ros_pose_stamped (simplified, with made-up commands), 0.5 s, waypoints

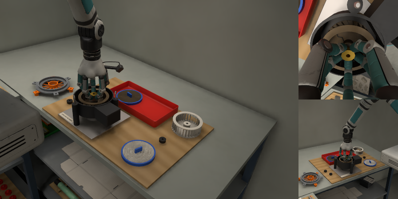R 542 151 118, 0 -1 -100, -92 40 0, 21, tips 0 -18 146, 17 -5 146, 11 15 146, -11 15 146, -18 -6 146. Base. Camera -59 -485 652, 71 46 -53, 58 -81 7
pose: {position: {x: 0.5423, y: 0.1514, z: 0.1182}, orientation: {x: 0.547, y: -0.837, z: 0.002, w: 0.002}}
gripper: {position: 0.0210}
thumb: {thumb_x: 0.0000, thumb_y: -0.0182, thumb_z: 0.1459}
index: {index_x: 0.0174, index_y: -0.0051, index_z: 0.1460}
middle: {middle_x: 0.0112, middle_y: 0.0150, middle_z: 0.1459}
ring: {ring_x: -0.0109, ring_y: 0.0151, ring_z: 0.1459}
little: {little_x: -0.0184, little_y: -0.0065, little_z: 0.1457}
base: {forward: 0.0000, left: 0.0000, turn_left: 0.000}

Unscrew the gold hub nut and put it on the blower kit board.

pose: {position: {x: 0.5425, y: 0.1511, z: 0.1202}, orientation: {x: 0.736, y: -0.677, z: 0.000, w: 0.001}}
gripper: {position: 0.0060}
thumb: {thumb_x: 0.0000, thumb_y: -0.0077, thumb_z: 0.1403}
index: {index_x: 0.0010, index_y: -0.0022, index_z: 0.1370}
middle: {middle_x: 0.0010, middle_y: 0.0028, middle_z: 0.1374}
ring: {ring_x: -0.0015, ring_y: 0.0028, ring_z: 0.1379}
little: {little_x: -0.0044, little_y: -0.0010, little_z: 0.1377}
base: {forward: -0.0001, left: 0.0000, turn_left: 0.000}
